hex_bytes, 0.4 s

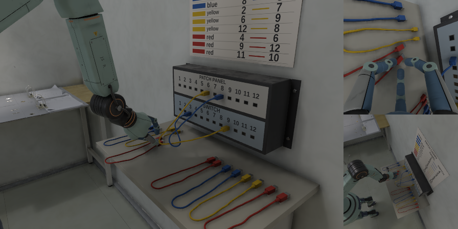R -74 372 812, 43 68 60, 90 -37 -24, 20, tips 0 -18 146, 16 9 146, -15 9 146. Base. Camera 414, -1 34 94, 100 3 0

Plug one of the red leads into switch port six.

7C67F59548008197DDDAB800800800800800800800800800800800800
